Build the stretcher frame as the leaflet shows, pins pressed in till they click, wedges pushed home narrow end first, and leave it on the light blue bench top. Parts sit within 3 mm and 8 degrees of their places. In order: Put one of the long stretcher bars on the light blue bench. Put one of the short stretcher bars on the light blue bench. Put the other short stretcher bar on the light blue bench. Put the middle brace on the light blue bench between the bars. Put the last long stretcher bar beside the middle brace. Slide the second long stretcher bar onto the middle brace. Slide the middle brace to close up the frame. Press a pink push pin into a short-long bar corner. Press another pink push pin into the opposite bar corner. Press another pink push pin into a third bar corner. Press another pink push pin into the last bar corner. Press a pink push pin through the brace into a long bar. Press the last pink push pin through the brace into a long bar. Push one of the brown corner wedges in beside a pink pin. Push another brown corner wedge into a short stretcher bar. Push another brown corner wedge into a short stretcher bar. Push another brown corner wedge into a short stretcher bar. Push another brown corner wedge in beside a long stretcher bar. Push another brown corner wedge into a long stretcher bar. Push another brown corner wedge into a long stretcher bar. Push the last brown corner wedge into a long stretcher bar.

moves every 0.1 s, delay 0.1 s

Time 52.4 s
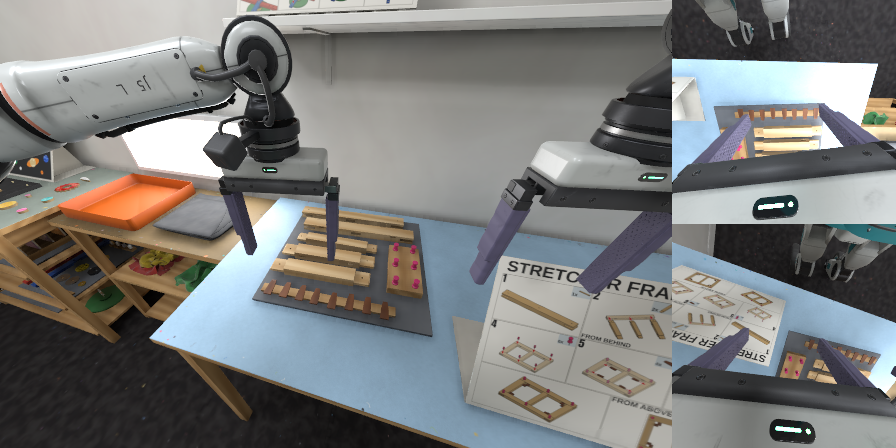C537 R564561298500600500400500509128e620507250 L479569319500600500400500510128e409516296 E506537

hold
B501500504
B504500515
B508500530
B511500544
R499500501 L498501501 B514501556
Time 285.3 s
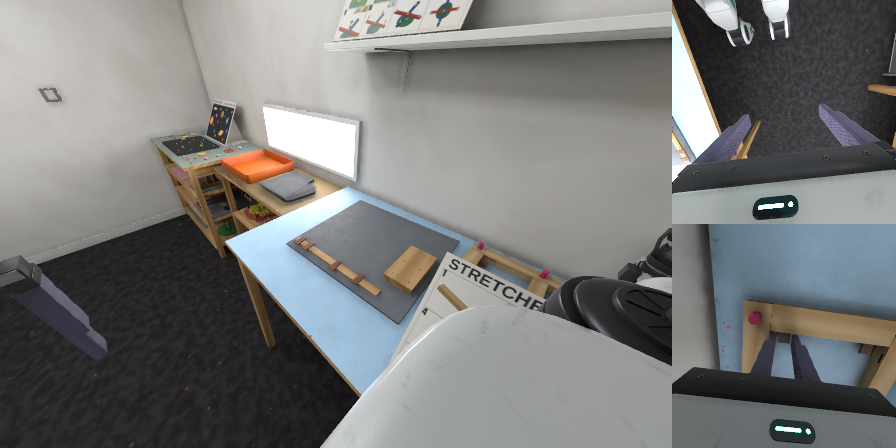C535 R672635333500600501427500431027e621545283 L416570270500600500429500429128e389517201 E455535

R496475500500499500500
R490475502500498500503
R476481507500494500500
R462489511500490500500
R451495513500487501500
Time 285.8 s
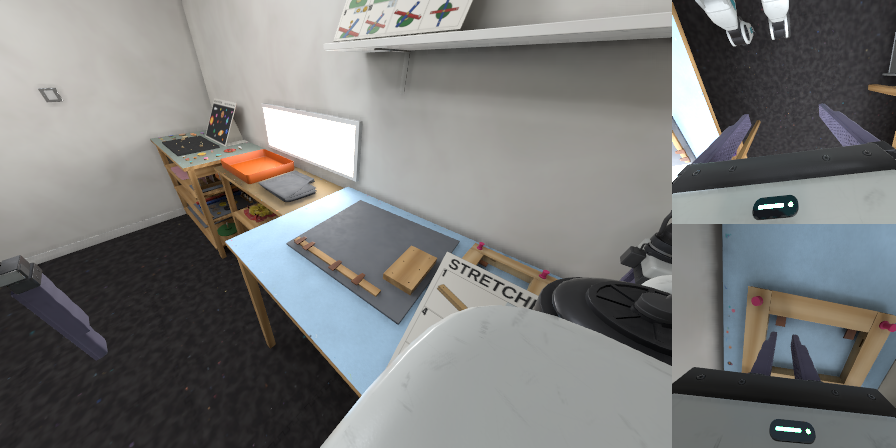C535 R667624335500600500431500428027e622535278 L416570270500600500429500429128e389517202 E455535

R445499514500485501500e499487490
R442500515500484501500e499491495
R442500516500484501500e498491500
R442500515500485501500e498492506
R442501515500485501500e498495510
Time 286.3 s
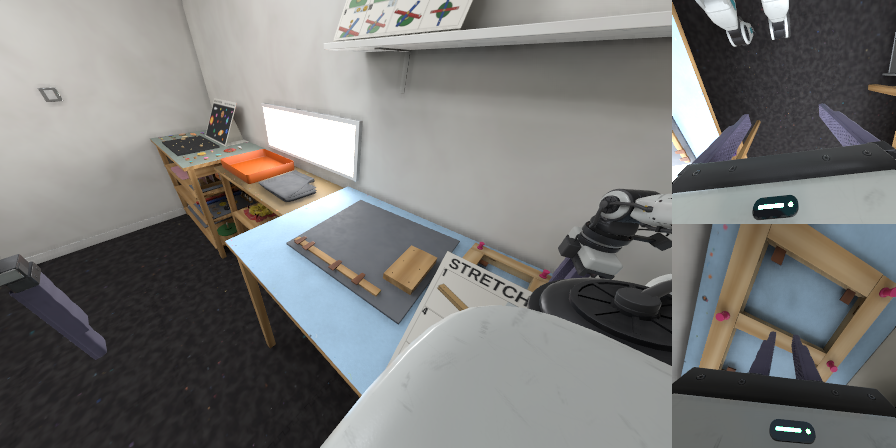C535 R634622343500600500456500410030e621527274 L416570270500600500429500429128e389517202 E455535

R442500515500485500500e498498514
R442500516500484500500
R443500516500484501500
R443501515500485501500
R442500515500485501500e495507526
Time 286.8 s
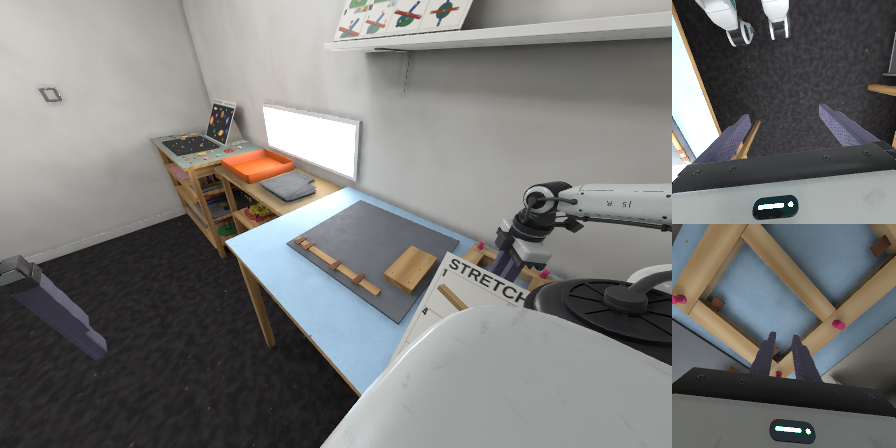C535 R606622351500600500481500402030e619525283 L416570270500600500429500429128e389517202 E455535

R442500515500485501500e493511530
R443500515500485500500e490513534
R443500515500485500500
R442500516500485501500
R442501515500484500500
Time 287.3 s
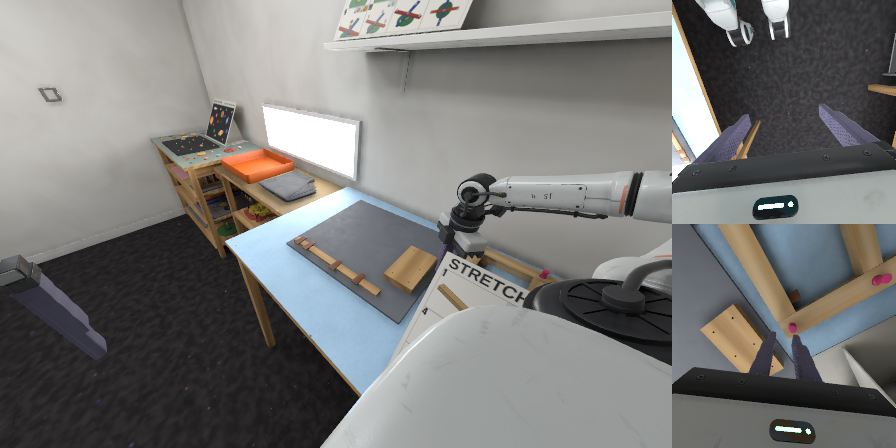C535 R571622359500600500512500401030e614530300 L416570270500600500429500429128e389517202 E455535

R443501515500484500500
R443500515500485501500
R443500515500485501500
R442500515500485500500
R442500516501485500500
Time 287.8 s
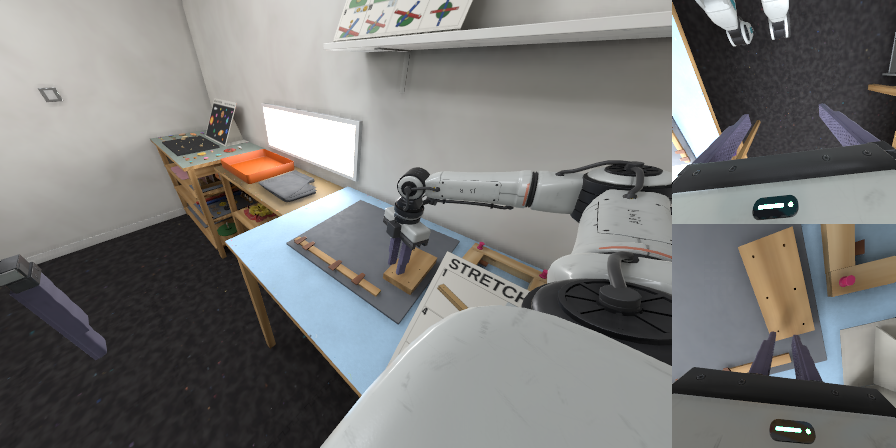C535 R539622367500600499541500409030e600540321 L416570270500600500429500429128e389517202 E455535

R442500516501485500500
R443499515500485500500e454514528
R444500515500485500500
R447501515501486501500
R454504512501487501500
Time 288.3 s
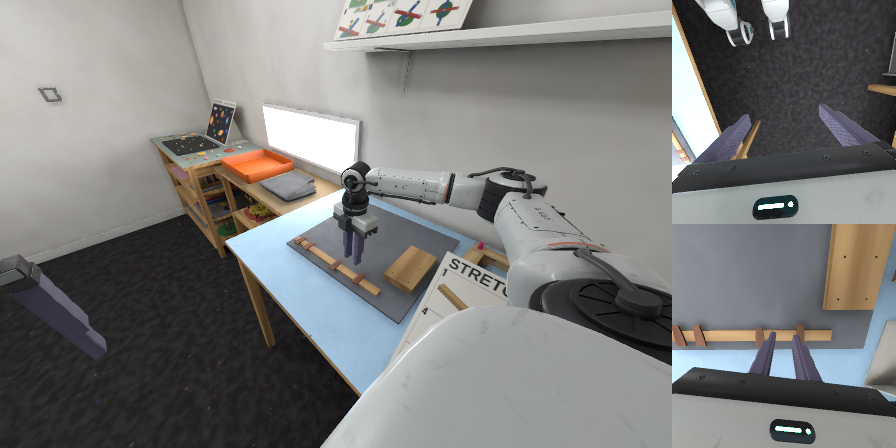C535 R508622376501600499565499424030e575549338 L416570270500600500429500429128e389517201 E455535

R468505508501491500500
R482506505501495500500
R493504502
R499502501
hold
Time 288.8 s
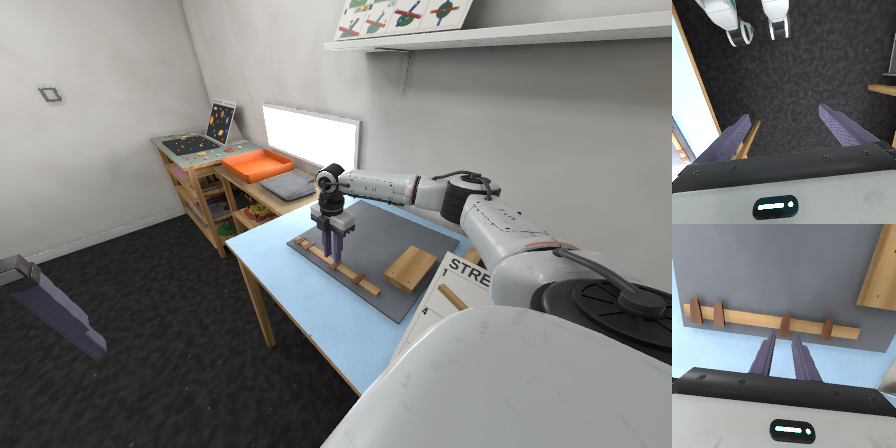C535 R495624379500600500573500432030e561552342 L416570270500600500429500429128e389517201 E455535

hold
hold
R500503500
R500506500
R500512500
R500517500
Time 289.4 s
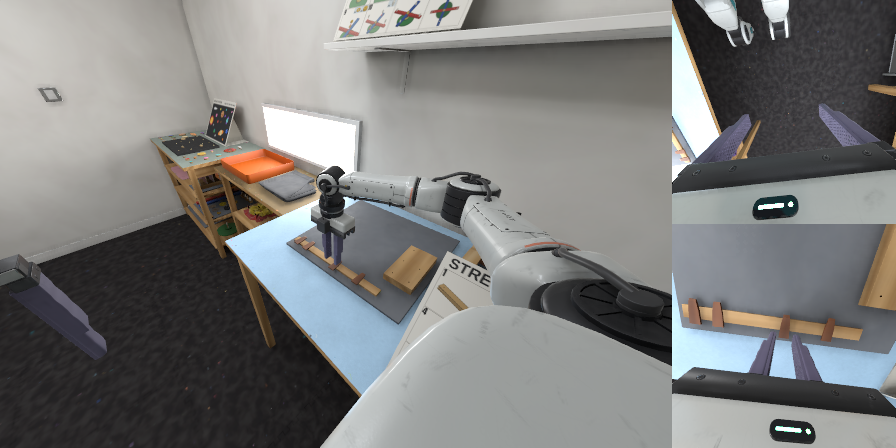C535 R496626379500600500573500432030e561553342 L416570270500600500429500429128e389517201 E455535

R500518500
R500515500
R500510500
R500507500
hold
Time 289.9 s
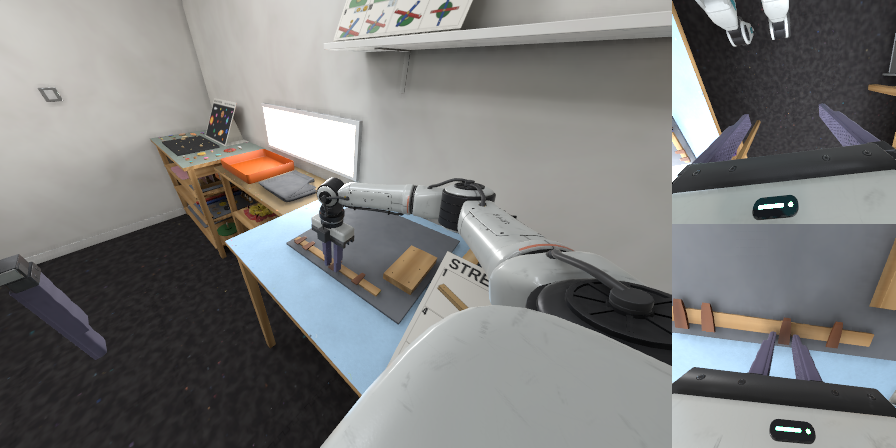C535 R496634379500600500573500432030e560556342 L416570270500600500429500429128e389517201 E455535

R500501500
R500501500500500500470
hold
hold
hold
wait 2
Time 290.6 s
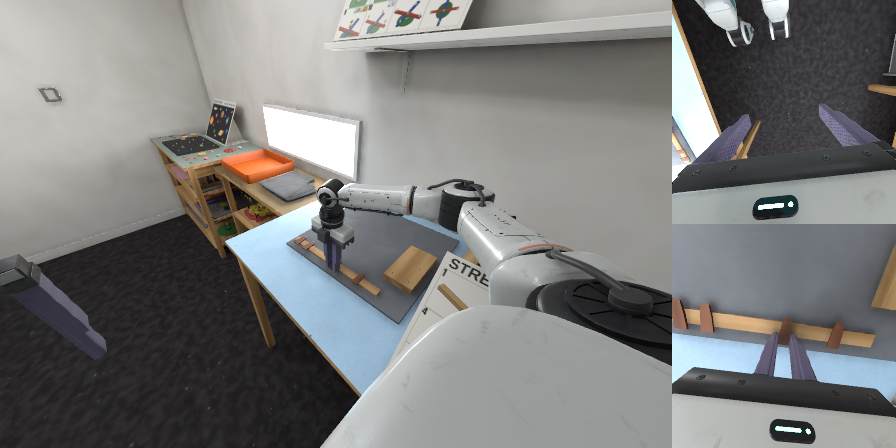C535 R495635379500600500573500432021e560556342 L416570270500600500429500429128e389517202 E455535

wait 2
R500499500
R500496500
R500488500
R502480499
R507477498
R515478496
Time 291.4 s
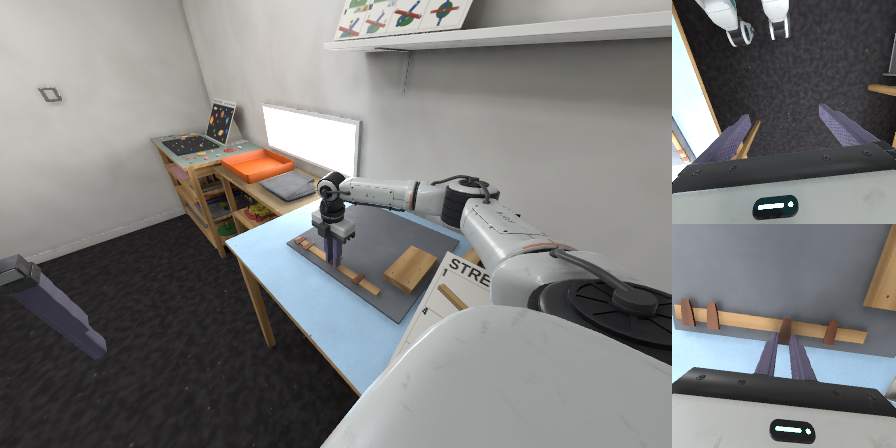C535 R496628379500600500573500432021e561554342 L416570270500600500429500429128e389517202 E455535

R531484492
R545492488
R554498485
R557500484499501500500
R558500484
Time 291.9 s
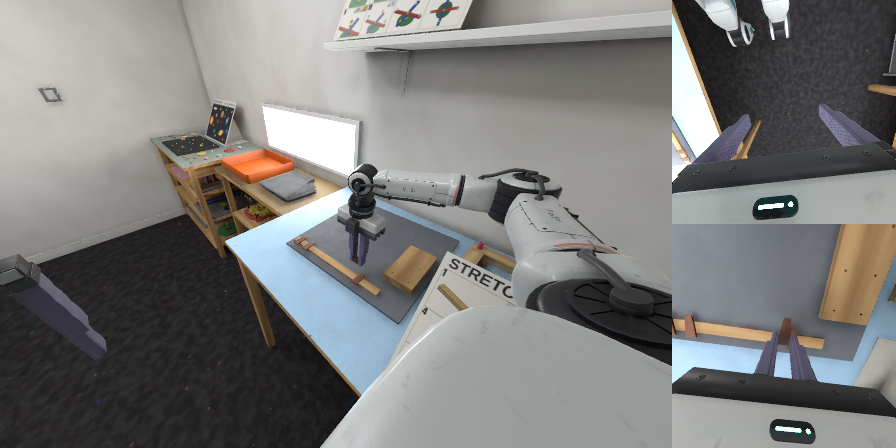C535 R515623374500600501573501432021e580549336 L416570270500600500429500429128e389517201 E455535

R558500483499501500500
R558500484
R558500484
R558500483e532481462
R558499484500501500500
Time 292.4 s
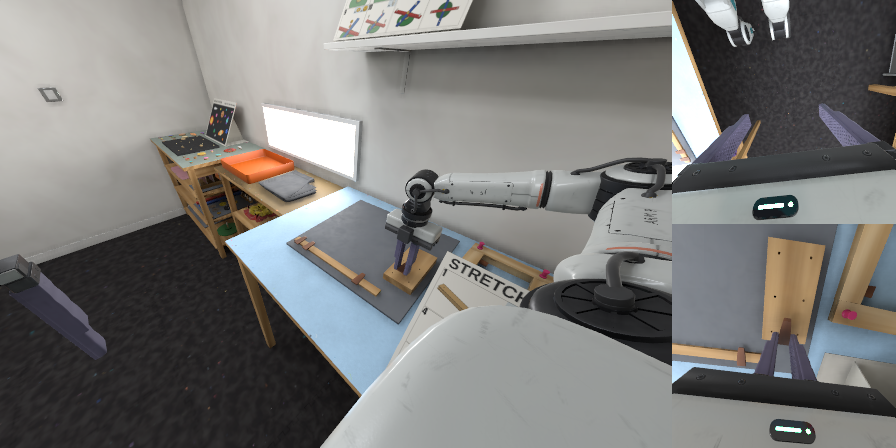C535 R550623364500600500572500431021e603537318 L416570270500600500429500429128e389517201 E455535

R558500484
R559500484499501499500
R558500484
R558500484e513488463
R558500484500501499500e511492464
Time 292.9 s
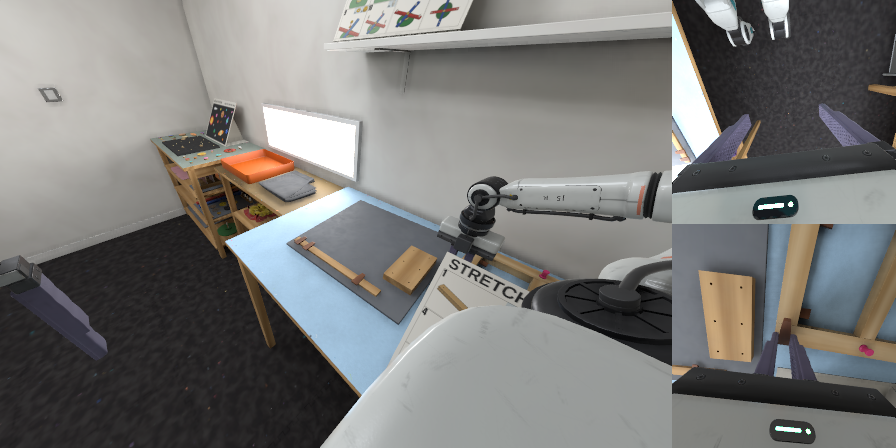C535 R582623356500600500571500430021e615528297 L416570270500600500429500429128e389517201 E455535

R557499484e508494468
R558500484e506495471
R558500484500501500500e505499474
R559500485e504501478
R559500484e503503482
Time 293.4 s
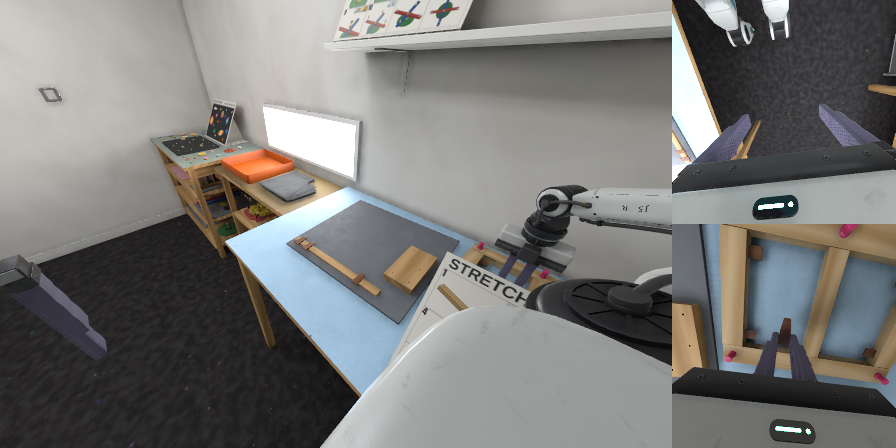C535 R614623347499600500570500429021e620525279 L416570270500600500429500429128e389517201 E455535

R558500484500501499500e502504485
R558499484e502506489
R558499484e502509492
R558500484500501499500e502511497
R556501484e502513503
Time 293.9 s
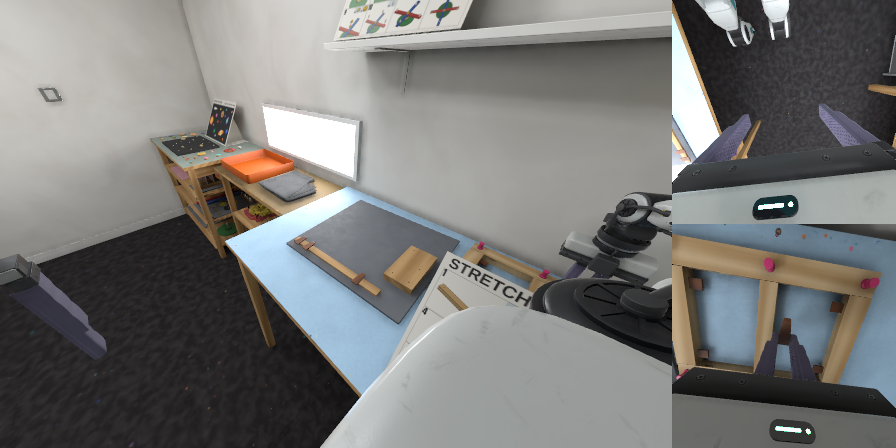C535 R642622339499600500569501428021e621528272 L416570270500600500429500429128e389517201 E455535

R551502486e502515508
R538505490
R524506494
R512505498
hold
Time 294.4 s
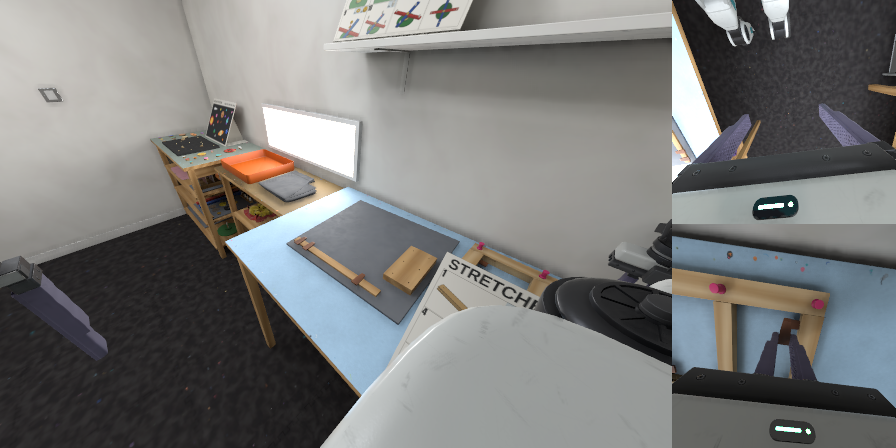C535 R667625332500600500569500427021e622536275 L416570270500600500429500429128e389517201 E455535

hold
R500500500
hold
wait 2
R500504500500500500507
R500508500
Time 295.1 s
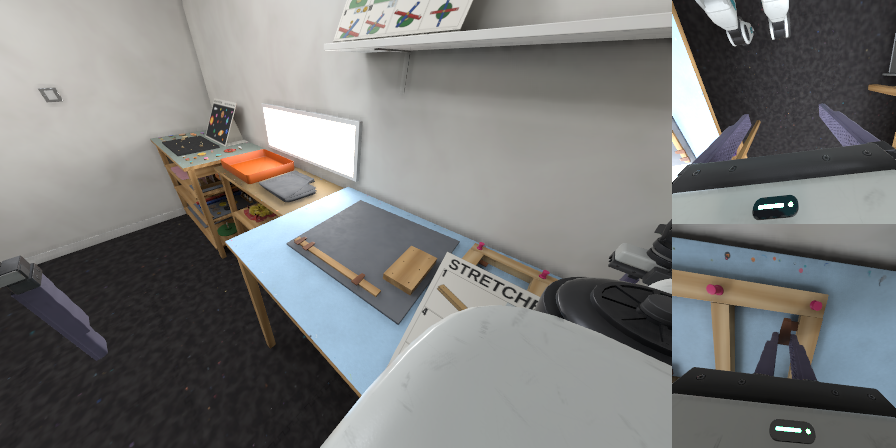C535 R667625333500600500569500427021e622537276 L416570270500600500429500429128e389517201 E455535

R500515500
R499520499499500501500
R500518500
R500512501
R502506502
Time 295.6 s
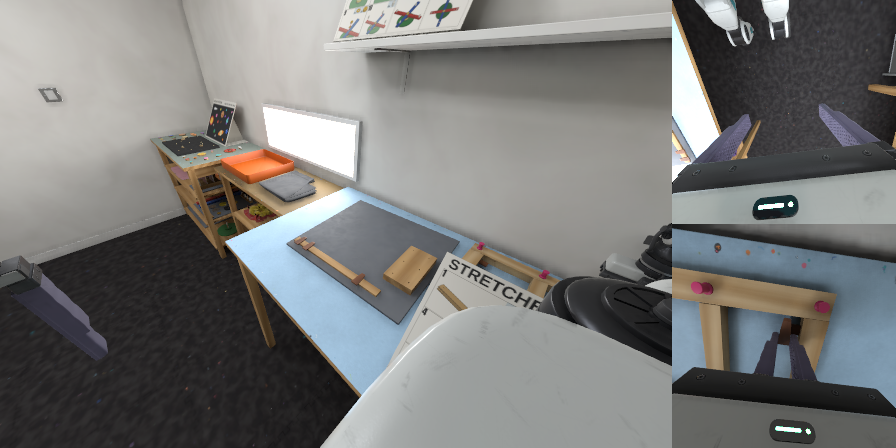C535 R667634332499600499569500427021e622541278 L416570270500600500429500429128e389517201 E455535

R504502503
R507501506
R508501508
R508500508
R508500507500500499507
